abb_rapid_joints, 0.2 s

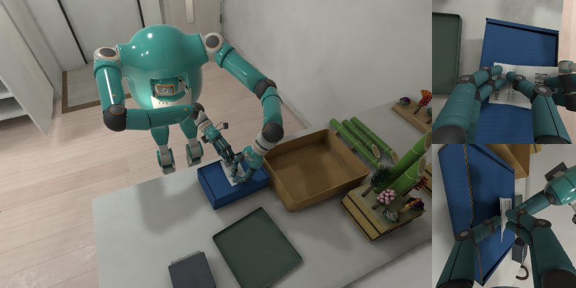R joints 104 25 -87 104 20 -74 103, 549 144 115, 80 34 -49, 50 8 86, 5, tips 0 -12 145, 12 10 146, -12 10 146. L joints 82 48 -40 65 -86 83 -138, 631 146 100, 5 -53 -85, -98 -20 7, 2, tips 0 12 146, 12 -11 146, -12 -3 144. Torso joints 427. Base. Camera 1093 -94 897, -61 21 -76, 31 95 1
T_ROB_R: MoveAbsJ [104.4,25.1,-87.4,103.6,19.6,-73.7,102.6], vmax, fine, tool0;
T_ROB_R: g_MoveTo 5.1;
T_ROB_R: Set_thumb [0.0,-12.1,144.7];
T_ROB_R: Set_index [11.5,10.3,146.3];
T_ROB_R: Set_middle [-11.5,9.9,146.1];
T_ROB_L: MoveAbsJ [82.3,47.7,-40.3,65.5,-86.2,83.2,-138.4], vmax, fine, tool0;
T_ROB_L: g_MoveTo 1.9;
T_ROB_L: Set_thumb [0.0,12.2,145.7];
T_ROB_L: Set_index [11.5,-10.6,146.3];
T_ROB_L: Set_middle [-11.5,-3.0,143.6];
Set_torso [426.7];
Set_base [0.0,0.0,0.0];

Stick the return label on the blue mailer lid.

T_ROB_R: MoveAbsJ [104.5,25.2,-87.3,103.7,19.8,-73.7,102.5], vmax, fine, tool0;
T_ROB_R: g_MoveTo 35.0;
T_ROB_R: Set_thumb [0.0,-30.4,144.8];
T_ROB_R: Set_index [11.5,23.1,146.3];
T_ROB_R: Set_middle [-11.5,22.8,146.1];
T_ROB_L: MoveAbsJ [82.3,47.4,-40.4,64.9,-86.5,82.9,-138.8], vmax, fine, tool0;
T_ROB_L: g_MoveTo 11.4;
T_ROB_L: Set_thumb [0.0,12.4,145.7];
T_ROB_L: Set_index [11.5,-11.0,146.5];
T_ROB_L: Set_middle [-11.5,-21.5,150.6];
Set_base [0.2,-0.1,0.0];
